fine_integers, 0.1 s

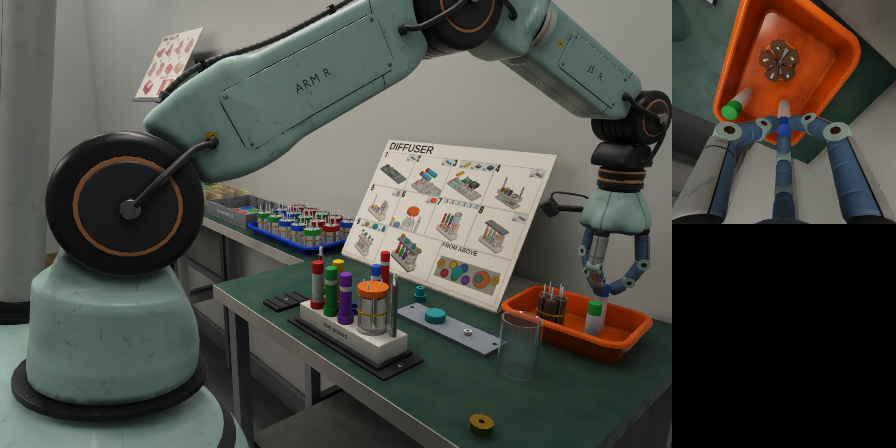R 593 -189 86, 0 0 -100, 100 0 0, 13, tips 0 -15 146, 13 7 146, -12 7 146. Base. Camera -169 -441 360, 63 73 -25, 76 -65 0
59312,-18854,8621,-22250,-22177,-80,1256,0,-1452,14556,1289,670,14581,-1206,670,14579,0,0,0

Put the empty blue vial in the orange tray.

59312,-18836,8001,-22269,-22191,-104,35,0,-601,14146,60,-90,13880,-17,-31,13882,-2,1,0
